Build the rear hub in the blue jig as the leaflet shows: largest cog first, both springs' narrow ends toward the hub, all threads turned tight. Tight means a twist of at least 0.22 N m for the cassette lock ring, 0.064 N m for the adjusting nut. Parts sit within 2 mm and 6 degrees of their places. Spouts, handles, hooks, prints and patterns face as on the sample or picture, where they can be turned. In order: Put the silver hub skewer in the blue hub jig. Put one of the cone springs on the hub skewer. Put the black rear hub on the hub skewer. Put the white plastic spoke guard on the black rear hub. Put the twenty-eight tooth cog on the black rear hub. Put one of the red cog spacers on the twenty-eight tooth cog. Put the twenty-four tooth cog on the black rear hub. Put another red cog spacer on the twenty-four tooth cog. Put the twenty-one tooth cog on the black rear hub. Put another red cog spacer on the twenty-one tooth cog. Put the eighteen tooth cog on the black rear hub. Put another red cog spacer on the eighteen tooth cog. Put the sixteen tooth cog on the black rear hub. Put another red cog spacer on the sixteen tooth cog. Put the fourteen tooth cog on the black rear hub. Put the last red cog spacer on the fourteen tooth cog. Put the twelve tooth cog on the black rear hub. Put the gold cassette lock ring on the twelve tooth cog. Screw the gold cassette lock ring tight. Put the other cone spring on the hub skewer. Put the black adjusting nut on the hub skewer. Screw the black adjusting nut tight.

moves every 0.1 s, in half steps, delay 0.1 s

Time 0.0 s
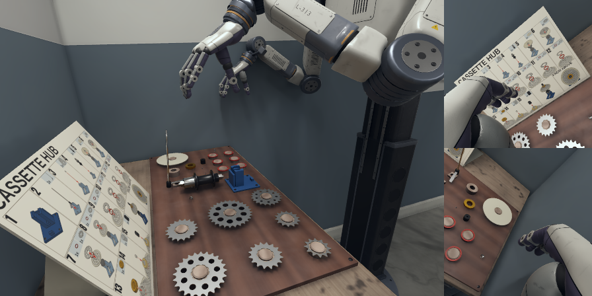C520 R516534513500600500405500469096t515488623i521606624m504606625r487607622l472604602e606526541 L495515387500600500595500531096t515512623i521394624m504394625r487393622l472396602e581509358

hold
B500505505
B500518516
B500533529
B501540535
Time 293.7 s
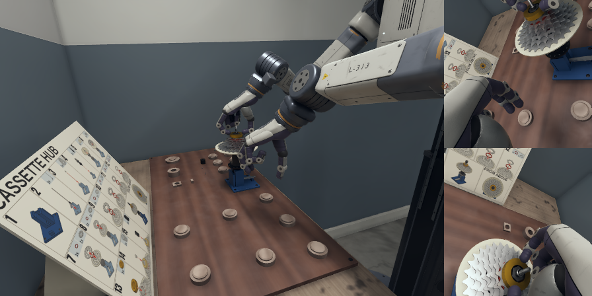C520 R510555422500600499401500517020t516523606i517570607m506545563r490541557l478541551e582530484 L524564378500600500584500446061t515492624i524415625m506415625r490460566l479461560e573496289

R503504500503574497500
R501504502503542497500e488496458
hold
hold
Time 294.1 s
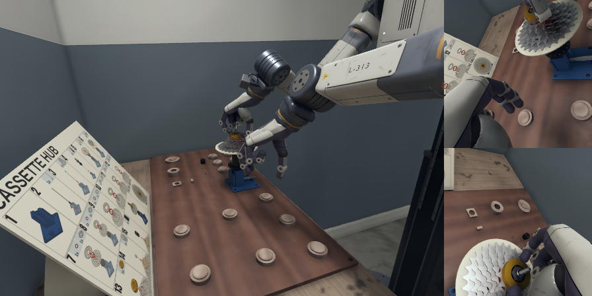C520 R510555422499600499422500563020t516523606i517570607m506545563r490543556l478542550e580531469 L524564378500600500584500446061t515492624i524415625m506415625r490460566l479461560e573496289

hold
hold
R500504500t501503499i500497499
R500504500499502498500t499500500i500499500
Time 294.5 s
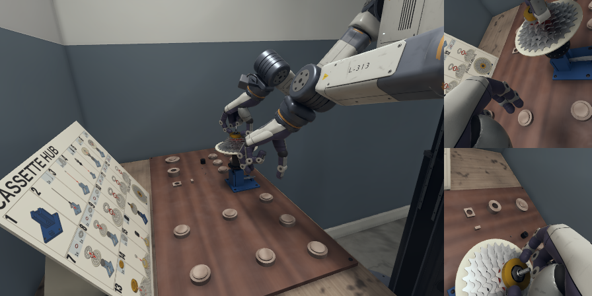C520 R510555422499600500423500563020t516523606i517570607m506545563r490543556l478542550e580531469 L524564378500600500584500446061t515492624i524415625m506415625r490460566l479461560e573496289

Rt500498500i500502500
R500504500502496499500t499495500i500504500
R500502500502474499500t499493501i499507500m500499503r500499502l500499501
R498498501500448500500m500500506r500497503l501498505
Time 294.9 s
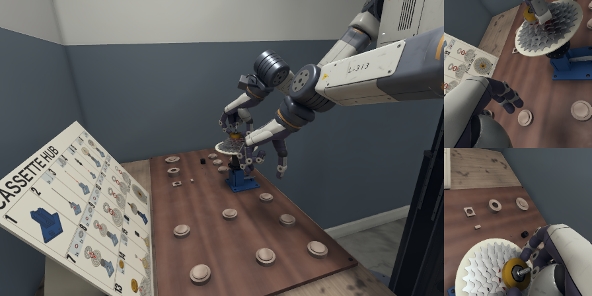C520 R510555422500600500422500562024t516520606i517573608m506545563r490543556l478542550e580531468 L524564378500600500584500446061t515492624i524415625m506415625r490460566l479461560e573496289

R500498503500422500500t500498500m500500506r500499505l500498504
R500498503500404500500m500500506r500499503l501498506e507486596
R498496501500394500500m500499505r500500502
R497496500499392498500m500499504r500501504l501499504
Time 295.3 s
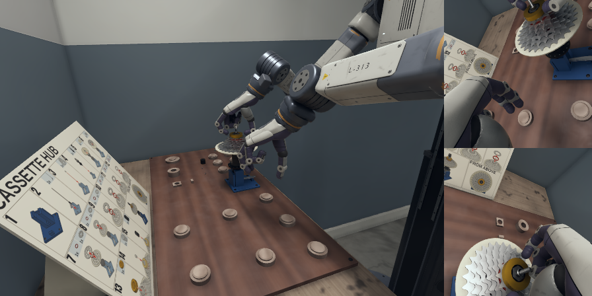C520 R510555422500600501401500512030t516516607i516578607m506544571r490541561l478539556e581530482 L524564378500600500584500446061t515492624i524415625m506415625r490460566l479461560e573496289

R496498498499392498500r500500504
R496498498497392500500r500500503
R497498500497394500500m500500501
R499498498497396500500r500499501
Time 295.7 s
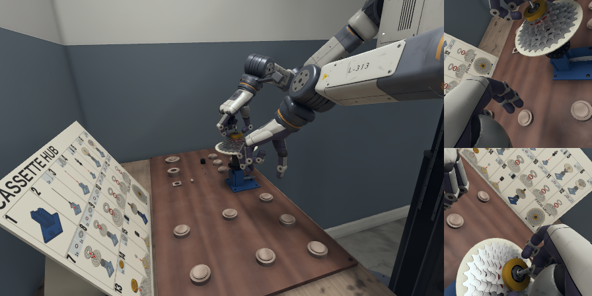C520 R510554422500600501419501441029t516516607i516578607m506543574r490541565l479539559e580523498 L524564378500600500584500446061t515492624i524415625m506415625r490460566l479461560e573496289

R499498498497398500500
R497498497497398500500r500499501
R497500497500398500500r500500501
R499500496500396500500
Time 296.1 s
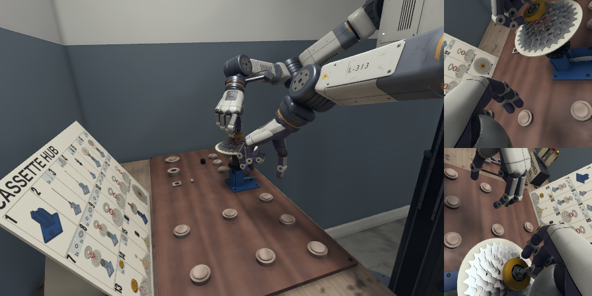C520 R510554422500600500477500403029t516516607i516578607m506543574r490540566l479539559e574514500 L524564378500600500584500446061t515492624i524415625m506415625r490460566l479461560e573496289

R500502497500394500500
R500502497500396500500
R500502497500408500500
R500502497500428500500
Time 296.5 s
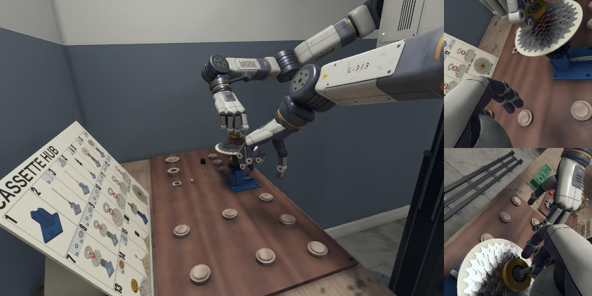C520 R510555421500600500547500412029t516516607i516578607m506543574r490540566l479539559e563507487 L524564378500600500584500446061t515492624i524415625m506415625r490460566l479461560e573496289

R500502500500458500500
hold
hold
R501500502
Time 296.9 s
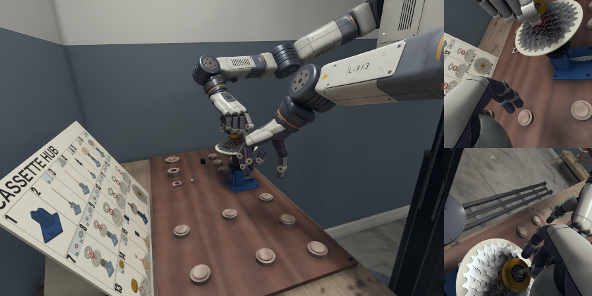C520 R510555421500600500568500426029t516516607i516578607m506543574r490540566l479539559e558502478 L524564378500600500584500446061t515492624i524415625m506415625r490460566l479461560e573496289

hold
hold
Rt501505500i500495500
hold
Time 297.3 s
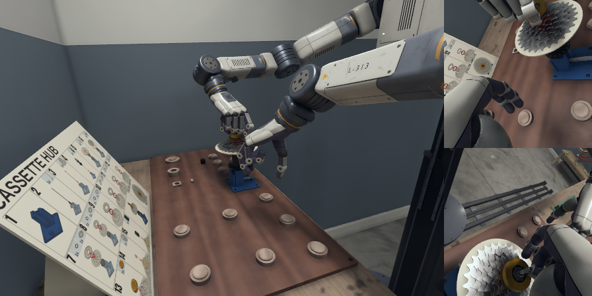C520 R510555421500600500568500426029t516516607i516578607m506543574r490540566l479539559e558502478 L524564378500600500584500446061t515492624i524415625m506415625r490460566l479461560e573496289

Ri501495500
R500500500500504500500t501503499i501495500
R500500500500524500500i500495500
R498500501500550500500t500502500i499500500
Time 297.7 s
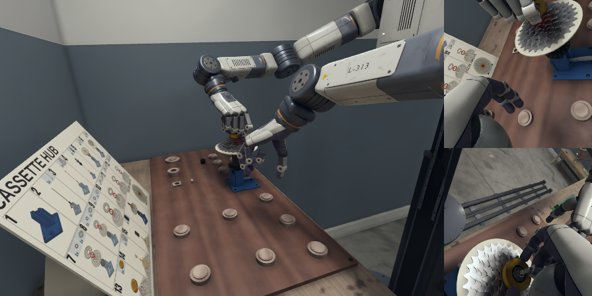C520 R510555421500600500566500425020t517522606i517571608m506543574r490540566l479539559e559503478 L524564378500600500584500446061t515492624i524415625m506415625r490460566l479461560e573496289

R500500503500578500500t500499500i500499499
R500500503500598500500t500502499i501497498m500500498r500500498l500501498e549538584
R500500503498606501500t500504499i501494498m500500497r500500497l501500497
R500500503498604501500m500500497l501500497
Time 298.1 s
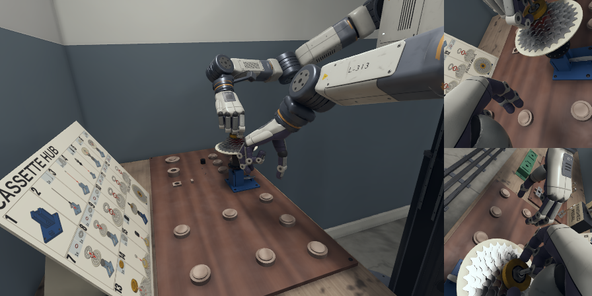C520 R509555421500600501515501401020t516522606i517571607m506543573r490540565l479539558e565509491 L524564378500600500584500446061t515492624i524415625m506415625r490460566l479461560e573496289

R500500503498602501500t501505499i501492498m500500497r500500497l501501497
R500500503499600498500m500500497r500500497l501500497
R500502503499600498500m500500497r500500497l500500498
R501502502500600500500m500500497r500500497l500500498
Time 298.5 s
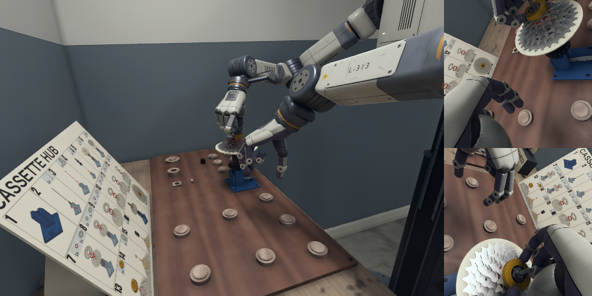C520 R509555421501600500448500415020t517522607i517571608m506543569r490540561l480539554e575515502 L524564378500600500584500446061t515492624i524415625m506415625r490460566l479461560e573496289

R501502502500604500500m500500497l500501498
R501502502500606500500m500500497r500501497
R501502502500610500500
R503502500500610500500m500501498l500501499
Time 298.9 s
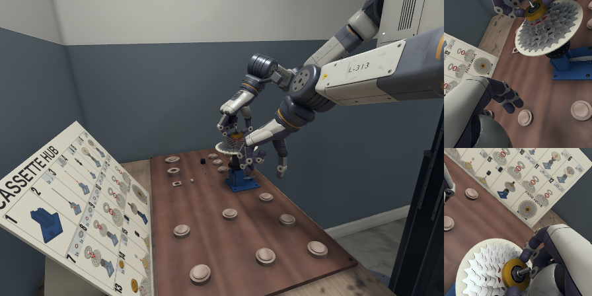C520 R510555422500600499405500470020t517522607i517571608m506543565r491541558l479540552e580523498 L524564378500600500584500446061t515492624i524415625m506415625r490460566l479461560e573496289

R503502500502610499500m500501498r499501499
R502502499502606499500
R503502497502592499500
R503502497502572499500t499505498m500501499r500501499l500501499e488500427
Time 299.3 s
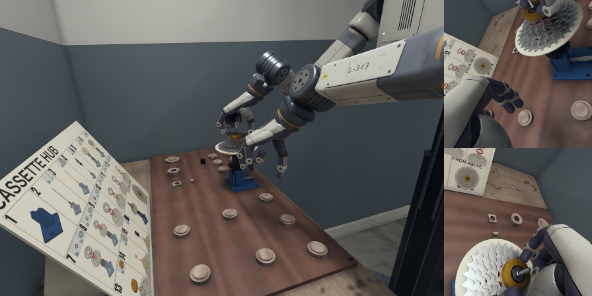C520 R510555422499600498409500542021t517522607i517570608m506544563r490541557l479541552e580530480 L524564378500600500584500446061t515492624i524415625m506415625r490460566l479461560e573496289

R502502499503544497500
hold
R502502499502502499500
hold
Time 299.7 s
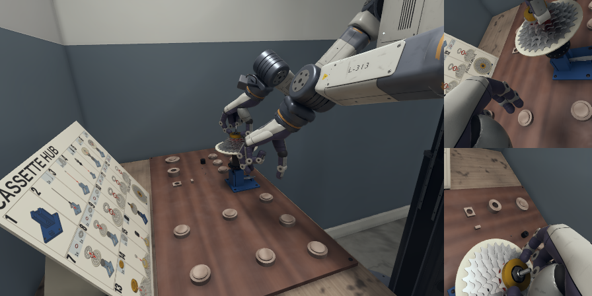C520 R510555422500600500423500564021t517522607i517571608m506545563r490542556l478542551e579530470 L524564378500600500584500446061t515492624i524415625m506415625r490460566l479461560e573496289

hold
Rt500503499i501496499
R500502500t500499500i500499500
Rt500498500i500502500
R500502500500496500500t498495500i499504500
R500500500500476500500t498494501i499507500m500499503r500499502l500499501
R500498500500450500500t499496500m500499506r500497503l501497503
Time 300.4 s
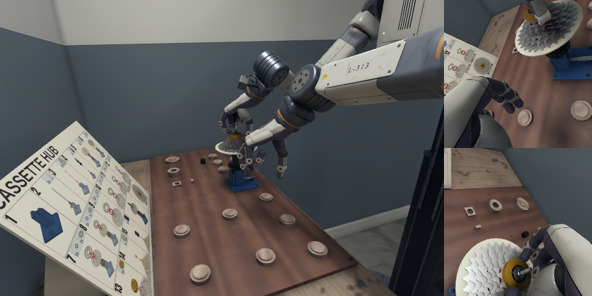C520 R510555422500600500422500563024t516520606i517573608m506545563r490542556l478542551e579530470 L524564378500600500584500446061t515492624i524415625m506415625r490460566l479461560e573496289

R500496503500422500500t501499500i500503500r500499506l500499504
R498496504500402500500t501500500m500500506r500499504l500499503e507484599
R497496503500392500500m500500506r500500503l500499506
R497498500499390498500r500500502
